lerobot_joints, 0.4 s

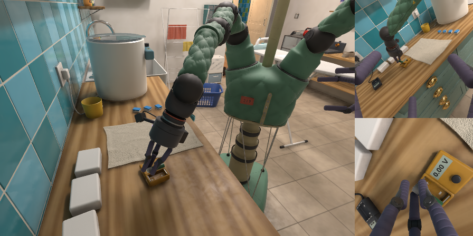R joints 0 60 34 19 133 -48 85, 813 -216 62, 41 -26 -87, -83 -50 -24, 17. L joints 26 23 19 96 62 78 36, 515 164 275, 19 -97 -13, -98 -19 0, 102. Torso joints 287. Camera 1120 18 452, -77 -38 -51, -45 89 2
{"right_j1.pos": -0.5, "right_j2.pos": 60.5, "right_j3.pos": 34.4, "right_j4.pos": 18.7, "right_j5.pos": 132.9, "right_j6.pos": -48.1, "right_j7.pos": 84.9, "right_grip.pos": 16, "left_j1.pos": 26.4, "left_j2.pos": 23.4, "left_j3.pos": 19.2, "left_j4.pos": 96.5, "left_j5.pos": 62.0, "left_j6.pos": 78.5, "left_j7.pos": 35.9, "left_grip.pos": 100, "t1.pos": 287.0}

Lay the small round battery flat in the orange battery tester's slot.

{"right_j1.pos": -0.4, "right_j2.pos": 60.5, "right_j3.pos": 34.5, "right_j4.pos": 19.0, "right_j5.pos": 132.6, "right_j6.pos": -47.7, "right_j7.pos": 85.1, "right_grip.pos": 14, "left_j1.pos": 26.4, "left_j2.pos": 23.4, "left_j3.pos": 19.2, "left_j4.pos": 96.4, "left_j5.pos": 62.0, "left_j6.pos": 78.5, "left_j7.pos": 36.0, "left_grip.pos": 100, "t1.pos": 287.0}
